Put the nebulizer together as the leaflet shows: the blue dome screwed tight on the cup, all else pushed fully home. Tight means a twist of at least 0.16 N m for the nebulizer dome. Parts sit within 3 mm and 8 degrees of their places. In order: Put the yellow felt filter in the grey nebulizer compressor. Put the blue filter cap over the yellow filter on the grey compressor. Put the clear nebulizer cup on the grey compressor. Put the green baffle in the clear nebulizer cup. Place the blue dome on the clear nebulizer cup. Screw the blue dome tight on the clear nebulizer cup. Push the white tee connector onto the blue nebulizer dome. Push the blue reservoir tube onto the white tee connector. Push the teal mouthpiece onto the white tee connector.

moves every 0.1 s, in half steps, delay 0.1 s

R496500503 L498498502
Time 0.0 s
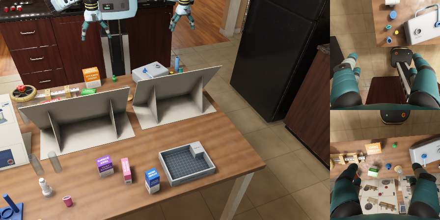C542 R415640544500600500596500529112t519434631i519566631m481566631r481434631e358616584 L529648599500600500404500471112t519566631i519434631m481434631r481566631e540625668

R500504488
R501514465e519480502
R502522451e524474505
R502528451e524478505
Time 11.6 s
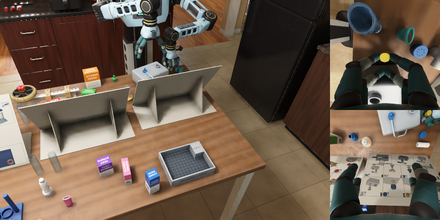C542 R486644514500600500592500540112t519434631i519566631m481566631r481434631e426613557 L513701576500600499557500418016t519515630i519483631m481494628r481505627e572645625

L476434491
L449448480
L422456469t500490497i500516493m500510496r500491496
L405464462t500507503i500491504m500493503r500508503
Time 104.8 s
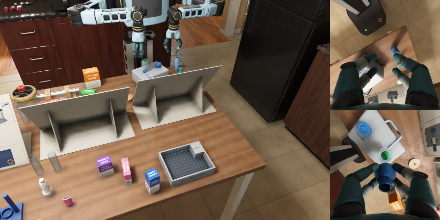C542 R468670557500600500493500400026t519480631i519523630m481524631r481479631e392622561 L516682593500600499599500487034t519525631i519475631m481475631r481525630e582628633

R498498502i503478492m503476491r503523491
R511502502500500498500i503478492m503476491r503523491
R529508500i503478492m503476491r503523490
R543516499499500496500i503478492m503476491r503523490
R545520499i503478492m503476491r503523490
R533522499i503478492m503476491r503523491
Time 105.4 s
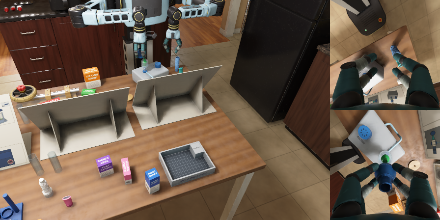C542 R472672557501600500493500400026t519480631i519523630m481524631r481479631e396623559 L516682593500600499599500487034t519525631i519475631m481475631r481525630e582628633

R516524501i503478492m503476491r503523491
R507524503i503478492m503476491r503523491
R501526504i503478492m503476491r503523490
R500524502i503478492m503476491r503523490
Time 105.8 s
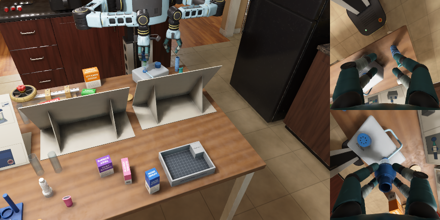C542 R476676556502600500493500400026t519480631i519523630m481524631r481479631e398624558 L516682593500600499599500487034t519525631i519475631m481475631r481525630e582628633

R498522502i503478492m503476491r503523490
R500518502500500498500i503478492m503476491r503523491
Ri503478492m503476491r503523491
Ri503478492m503476491r503523490
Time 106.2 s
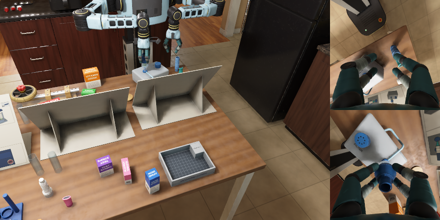C542 R476680556502600500493500400026t519480631i519523630m481524631r481479631e398626558 L516682593500600499599500487034t519525631i519475631m481475631r481525630e582628633

Ri503478492m503476491r503523490
Ri503478492m503476491r503523491
Ri503478492m503476491r503523491
R498500502500508500500t498512496i503479493m503478492r503521492
R500500502500544500500t498511496i503482494m503480493r503519493
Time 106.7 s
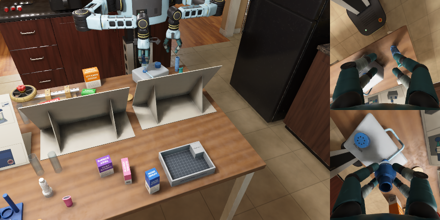C542 R476680557502600500492500400027t519480631i519523631m481524631r481479631e398626558 L516682593500600499599500487034t519525631i519475631m481475631r481525630e582628633

R500500502502586500500t498510497i504483495m504482494r504517494
R500502502502620500500i504484495m504483494r504516494e502500500
R498502502502636500500t499509497i504485496m504483495r504515495
R498502502502642500500i504486496m504484495r504515495
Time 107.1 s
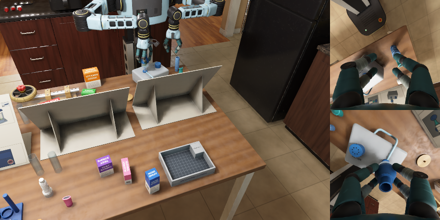C542 R476680556502600499442501419027t519480631i519523631m481524631r481479631e398626558 L516682593500600499599500487034t519525631i519475631m481475631r481525630e582628633

R498502502504644499500t499508497i504486496m504484495r504514495
R498502502504644497500i504486496m504485496r504514496e498502500
R498502502504644497500i504487496m504485496r504514496
R498500502502644500500i504487496m504485496r504514496
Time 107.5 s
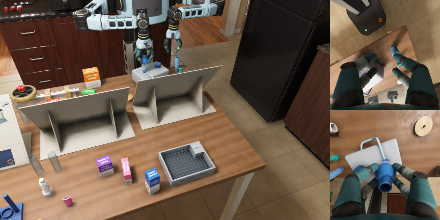C542 R476680556503600499401502485028t519479631i519523631m481524631r481478631e398626559 L516682593500600499599500487034t519525631i519475631m481475631r481525630e582628633

R499500504504642499500i504487496m504485496r504514495
R499502504504642499500i504487496m504486496r504514495
R499502504504642499500i504488497m504486496r504514495e502498500
R499502504504644499500i504488497m504486496r504514496
